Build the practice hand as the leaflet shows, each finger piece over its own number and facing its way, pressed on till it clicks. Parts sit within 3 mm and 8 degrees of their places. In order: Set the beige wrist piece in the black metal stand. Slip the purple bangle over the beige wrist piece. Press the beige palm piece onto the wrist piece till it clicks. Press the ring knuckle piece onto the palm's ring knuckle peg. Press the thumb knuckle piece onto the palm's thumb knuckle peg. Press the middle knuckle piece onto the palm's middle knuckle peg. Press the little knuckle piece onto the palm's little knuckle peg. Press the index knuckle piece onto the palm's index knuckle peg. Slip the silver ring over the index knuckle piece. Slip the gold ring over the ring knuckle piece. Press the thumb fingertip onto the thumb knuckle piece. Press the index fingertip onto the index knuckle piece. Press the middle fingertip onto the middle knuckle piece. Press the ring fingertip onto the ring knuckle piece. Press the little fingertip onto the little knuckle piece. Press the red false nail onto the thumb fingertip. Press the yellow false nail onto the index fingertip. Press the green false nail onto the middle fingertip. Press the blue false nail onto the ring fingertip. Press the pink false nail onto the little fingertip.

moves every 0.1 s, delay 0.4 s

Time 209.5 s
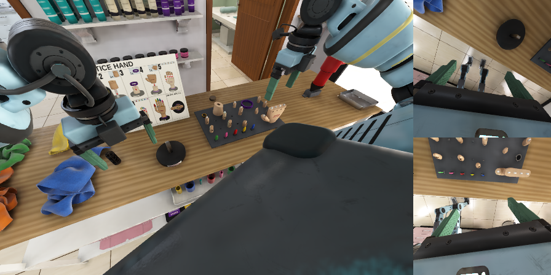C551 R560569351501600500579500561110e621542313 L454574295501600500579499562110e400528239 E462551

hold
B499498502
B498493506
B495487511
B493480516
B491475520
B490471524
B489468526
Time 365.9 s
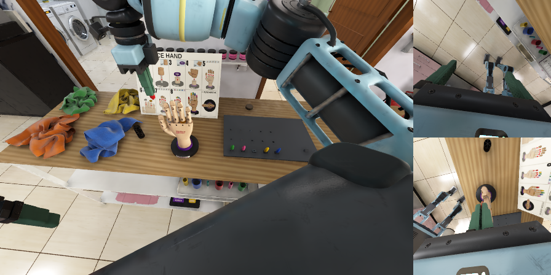C551 R459561338500600500505500600002e532522319 L418574252501600500591499541110e364536198 E476551

R500529500
R500518500
R500514500
R500511500
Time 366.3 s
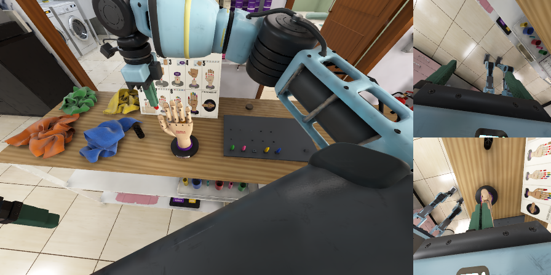C551 R459575337500600499505501600002e534528321 L418574252501600500591499541110e364536198 E476551

R500510500
R501508500
R501507500
hold
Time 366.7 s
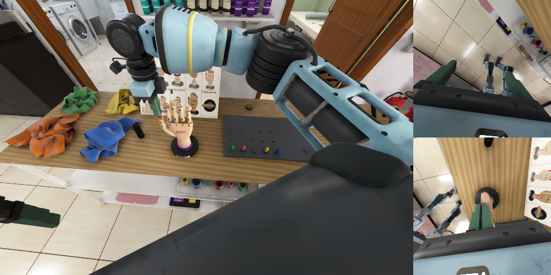C551 R459582337500600499505501600002e534532322 L418574252501600500591499541110e364536198 E476551

R500501500
R500499500
R500498500
hold
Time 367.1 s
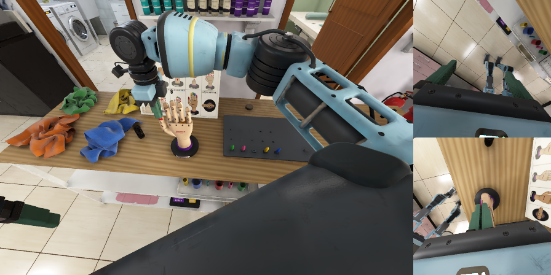C551 R459584337500600499505501600002e534533322 L418574252501600500591499541110e364536198 E476551

hold
R500499500500500500512
hold
hold
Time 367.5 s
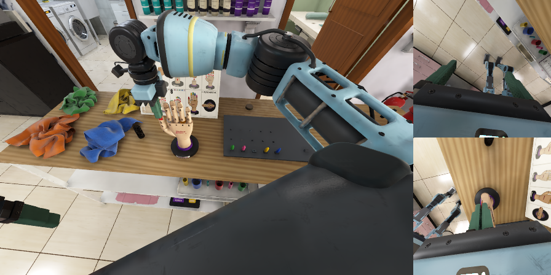C551 R459584337500600499505501600002e534533322 L418574252501600500591499541110e364536198 E476551

hold
R500491500
R500474500
R500459500e496478495
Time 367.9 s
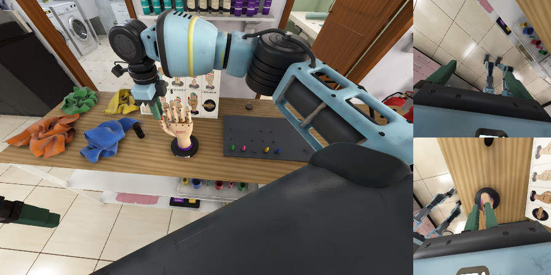C551 R459583337500600499505501600014e534533322 L418574252501600500591499541110e364536198 E476551

R500452500e495473493
R510458499e506476496
R526472498e524487505
R540494498e540500512
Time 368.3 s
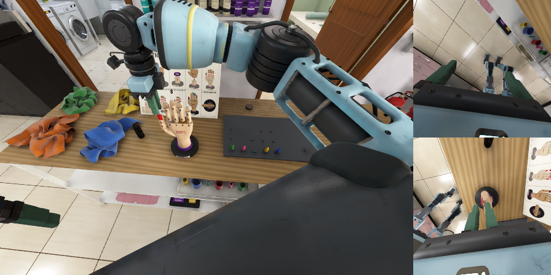C551 R459573337500600499505501600014e533527321 L418574252501600500591499541110e364536198 E476551

R546511498e549506513
R548521497
R547524496
R548524495500501499503
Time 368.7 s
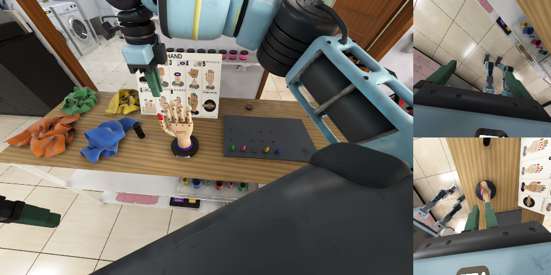C551 R469561337500600499505501600014e543522322 L418574252501600500591499541110e364536198 E476551

R548524496
R548524496e550511496
R548524496
R547523496
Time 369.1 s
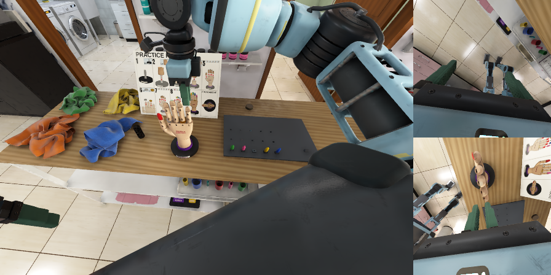C551 R490570335500600500506500600017e565527326 L418574252501600500591499541110e364536198 E476551

R547524496499501500500
R547523497
R548523497
R548523496
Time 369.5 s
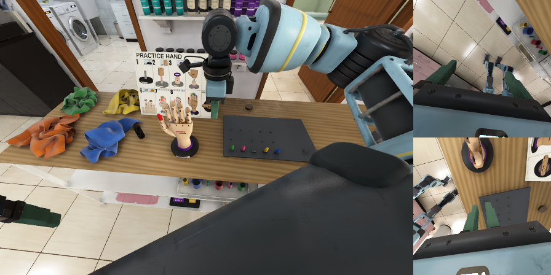C551 R511581334500600500506500600017e587534323 L418575252501600500591499541110e364536198 E476551

R547523496
R547523496
R547523496500501499500
R546525496
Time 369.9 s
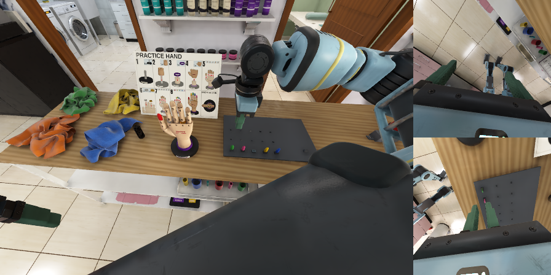C551 R530590332500600499507501600017e602539317 L418575252501600500591499541110e364536198 E476551

R542528497
R533531498501500500500
R518532499
R507524499
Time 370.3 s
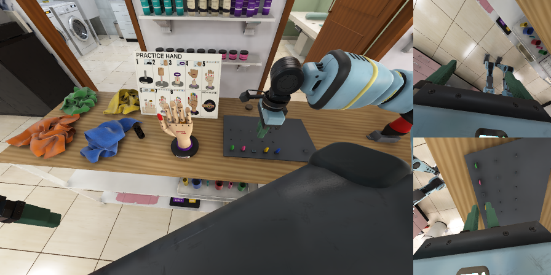C551 R553602330501600499508501600017e624544300 L418575252501600500591499541110e364536198 E476551

R502511500
hold
hold
hold
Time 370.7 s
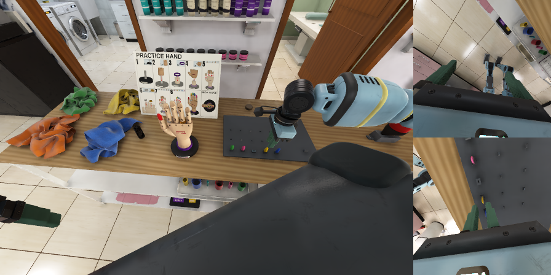C551 R563615329501600500507500600017e630546293 L418575252501600500591499541110e364536198 E476551

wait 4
R500510501
R500519501
R500518500
R500511500
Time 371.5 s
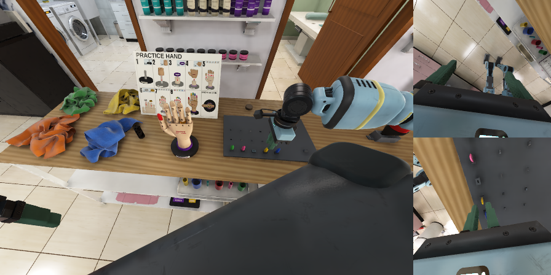C551 R563615329501600500507500600017e630546293 L418575252501600500591499541110e364536198 E476551

R500505499
hold
R500500500
R500500500500500500482
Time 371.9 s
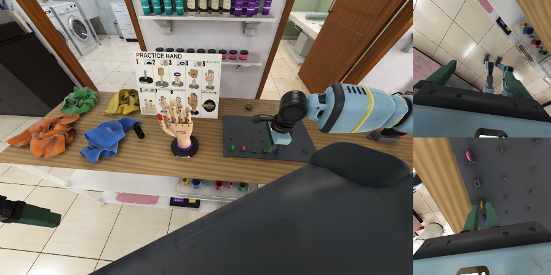C551 R563622329501600500507500600017e629548294 L418575252501600500591499541110e364536198 E476551

hold
hold
hold
hold
hold
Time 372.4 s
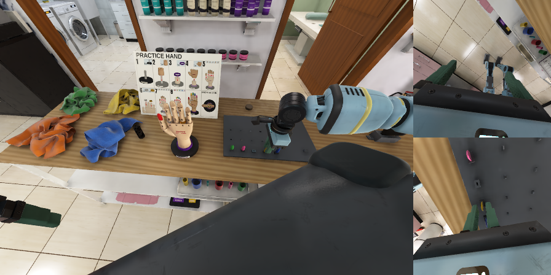C551 R563623329501600500507500600010e629548294 L418575252501600500591499541110e364536198 E476551

R500484501
R499467501
R494457500
R487455501
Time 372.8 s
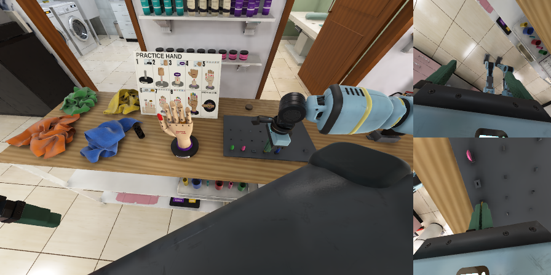C551 R563623329501600500507500600002e629548295 L418575252501600500591499541110e364536198 E476551

R474461502e484490521
R463469503
R457473504
R455476504499499500500
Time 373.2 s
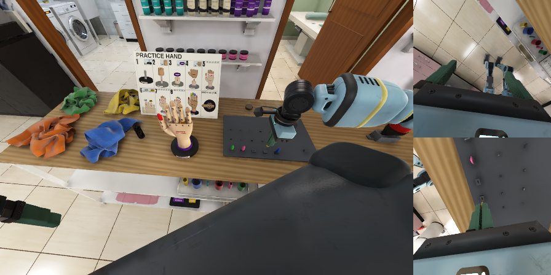C551 R562610330501600501508499600002e629546294 L418575252501600500591499541110e364536198 E476551

R454477504
R454477504e459487528
R454477504e460486524
R455476504e457485521
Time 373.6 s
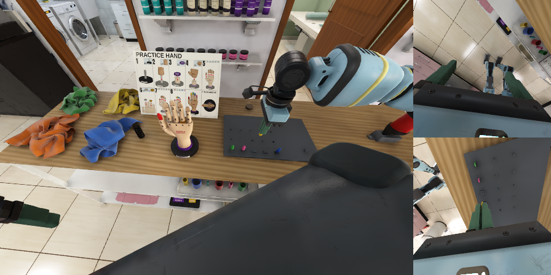C551 R545593331501600500507500600002e615540309 L418574252501600500591499541110e364536198 E476551

R455477504500499500500
R455477504
R455476504
R454476504
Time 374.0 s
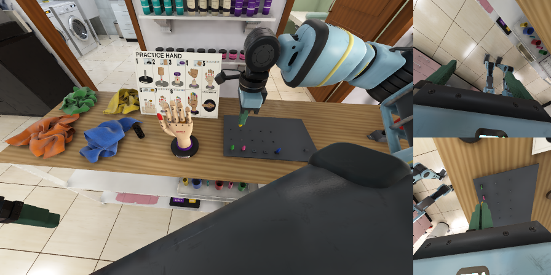C551 R524583333501600499507501600002e597534320 L418574252501600500591499541110e364536198 E476551

R455477504
R455477504e454484502
R455477504e452483498
R454476504501499501500e451484495
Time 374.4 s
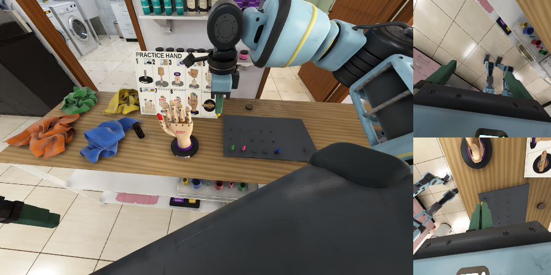C551 R504572335501600499506501600002e576529325 L418574252501600500591499541110e364536198 E476551

R454478504e451487492
R456482503e453488489
R468500502500500500500
R482516502
